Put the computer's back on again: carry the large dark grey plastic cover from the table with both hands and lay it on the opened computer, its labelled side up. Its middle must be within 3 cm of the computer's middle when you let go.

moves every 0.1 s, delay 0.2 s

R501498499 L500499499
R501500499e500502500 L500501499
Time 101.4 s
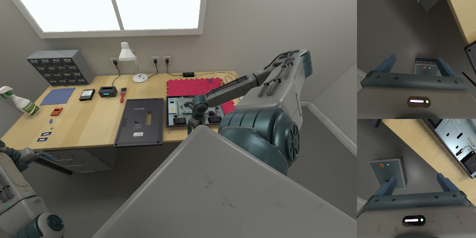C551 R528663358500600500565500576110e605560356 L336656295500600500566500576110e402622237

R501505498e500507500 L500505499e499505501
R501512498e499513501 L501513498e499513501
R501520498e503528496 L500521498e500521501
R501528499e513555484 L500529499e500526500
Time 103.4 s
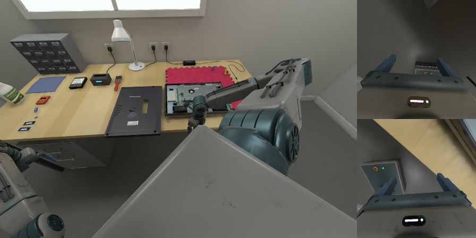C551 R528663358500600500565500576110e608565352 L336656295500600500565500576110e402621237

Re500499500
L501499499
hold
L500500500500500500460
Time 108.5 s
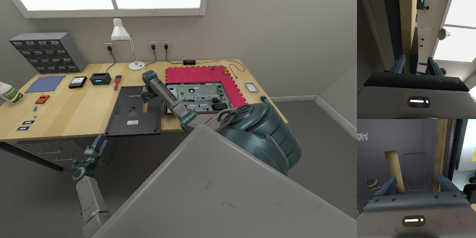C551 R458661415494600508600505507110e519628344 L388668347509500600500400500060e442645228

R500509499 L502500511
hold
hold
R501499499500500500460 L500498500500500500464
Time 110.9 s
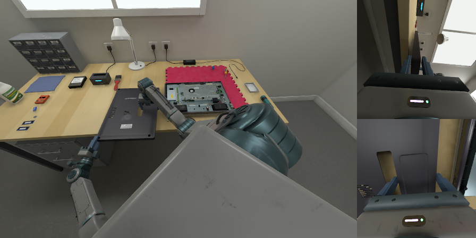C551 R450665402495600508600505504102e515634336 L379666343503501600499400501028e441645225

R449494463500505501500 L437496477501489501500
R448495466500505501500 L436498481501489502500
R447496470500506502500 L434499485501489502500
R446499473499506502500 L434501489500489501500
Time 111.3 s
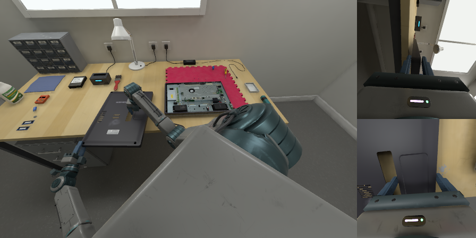C551 R435664390496600509600504498102e503635326 L361665334493500600498400500028e432645220

R447501478499505502500 L435503494500489502500
R449503482499505502500 L439505498500490501500
R456505486499504502500 L447507501500491501500
R465506489499503502500 L458508502500493501500
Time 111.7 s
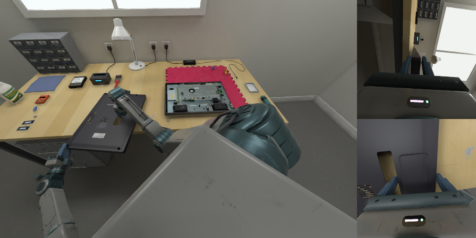C551 R417666382497599510599504490102e486630319 L338666332480500598499400500028e415637223

R477505493499502502500 L473506501500495501500
R487504495500501501510 L485503500500497501533
R494502498 L495500500500498501500
R498500498
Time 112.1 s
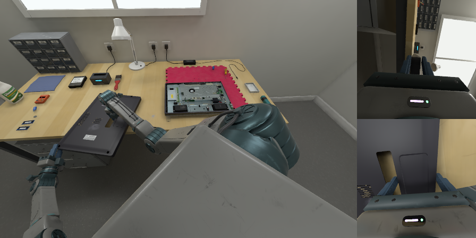C551 R408668379497599510599505487102e480626318 L327669332475500597499400500028e406629228

L501498499
hold
hold
hold
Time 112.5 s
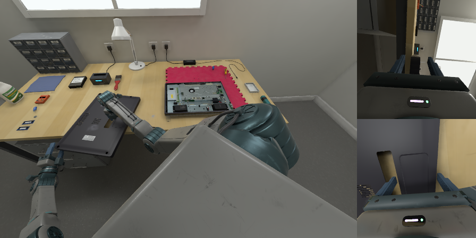C551 R406669379496599510599505487110e479626318 L325669332473500596500400500061e403627230

hold
hold
hold
L502498499
R502499500 L503497499
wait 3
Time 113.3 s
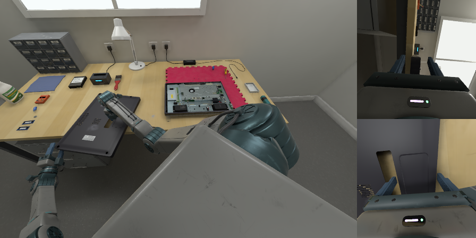C551 R406669379496599510599505487110e479626318 L325669332473500596500400500061e404627230

hold
hold
R501488500 L507498494500502500500
R503478501 L514498489500504500500
R515473505500501500500 L525498483500505500500
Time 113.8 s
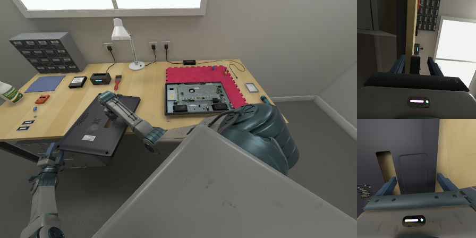C551 R406669379496599510599505487110e479626318 L326669332473500596500400500061e404628229

R531475510499503500500 L535497480500506501500
R548481517498506499500 L544498480500507501500
R559484523498508499500 L550498481500507500500
R565488526498509499500 L552498483501506500500
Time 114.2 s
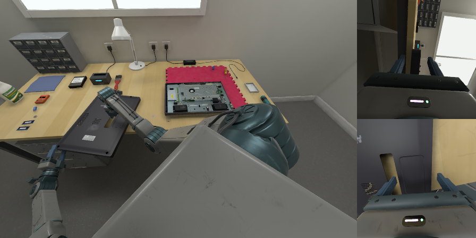C551 R410662381496599510599505486110e481626319 L332669328478500598500400500061e411635223

R567490527498510499500 L553498484501505500500
R568491527498511499500 L553498485501505500500
R568491527498512499500 L553498486501505500500
R568491528497512499500 L553498487500505500500
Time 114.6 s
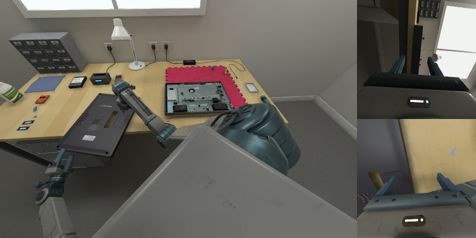C551 R431658389498600507597504475110e498632328 L349669322485500599500400500061e427646211

R568492528497513499500 L553499488500505500500
R567492529497513499500 L553499488500505500500
R567493528498513499500 L553499489501505500500
R567492528498514499500 L553499490501505500500
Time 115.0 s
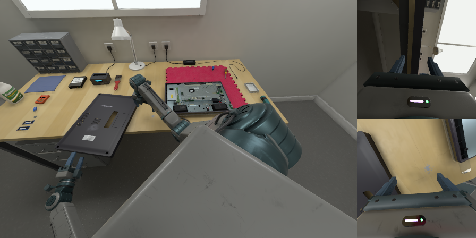C551 R453655399500600505592502462110e516633338 L366669318490501600500400501061e440651205

R568492528498514499500 L553499490501505501500
R567493528497514500500 L553499490501506500500
R567493527497515500500 L554499491500506500500
R567493527498515500500 L554499492500507500500
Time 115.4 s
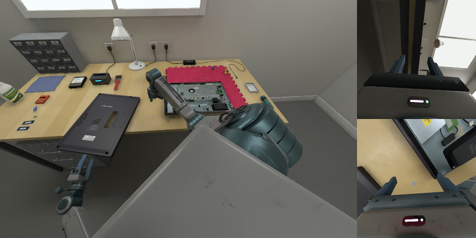C551 R471654407501600503587501450110e530630345 L380670315495500600500400500061e450653201

R567493527498515499500 L553498494500507500500
R568493527498515499500 L546499496500508500500
R567493526498515500500 L536499499501508500500
R568493526498516500500 L523499500501506500500
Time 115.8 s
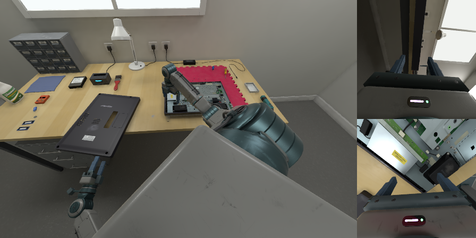C551 R495652417501600499576499435110e555621353 L399670313503500600500400500061e466654198

R567494525498516500500
R568494525499516500500 L504499499500502500500
R568494524499516500500
R569494524499516500500
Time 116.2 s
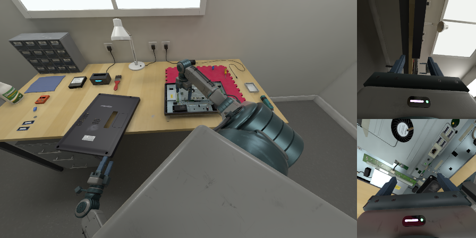C551 R517651425501600497563497423110e572610356 L407670313509500600500400500061e468654198

R569495523499515500500
R569495522499515500500
R569496521499515500500
R570497520500516501500
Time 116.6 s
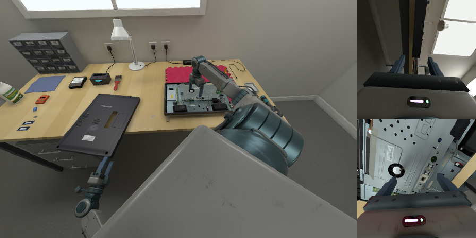C551 R536650432500600495551496414110e582601357 L407670313509500600500400500061e468654198

R570498519500516501500
R571499517501515501500
R570501516501515500500
R571504514501514500500
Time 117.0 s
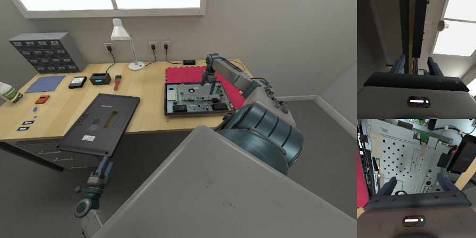C551 R558649439498600494536495407110e591590358 L407670313509500600500400500061e468654198

R571506512501514500500
R570511508501513500500
R568517506502512500500
R562528502503510500500
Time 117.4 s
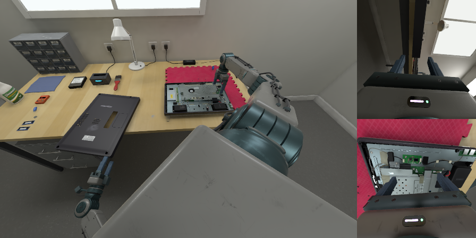C551 R580651445497600495520496402110e594584358 L407670313509500600500400500061e467654198

R552538498503508500500
R533540495
R516535494
R504523495501501499500
